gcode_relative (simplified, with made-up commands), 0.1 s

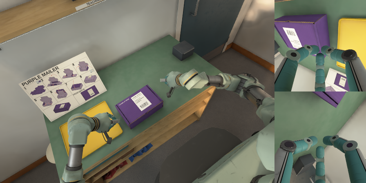R 562 -195 965, 71 3 -70, 70 2 71, 14, tips 0 -15 146, 13 7 146, -13 7 147. L 509 176 968, 19 -51 -84, -36 76 -54, 6, tips 0 11 146, 10 -6 147, -9 -6 146. Base. Camera 135 165 1670, 54 -21 -82, -53 -84 -13

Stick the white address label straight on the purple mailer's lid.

T1 G91 G1 X0.0 Y0.0 Z0.0 A0.0 B0.0 C0.0 S13.9
T2 G91 G1 X-1.9 Y11.1 Z0.4 A-0.1 B-1.0 C-0.5 S6.4
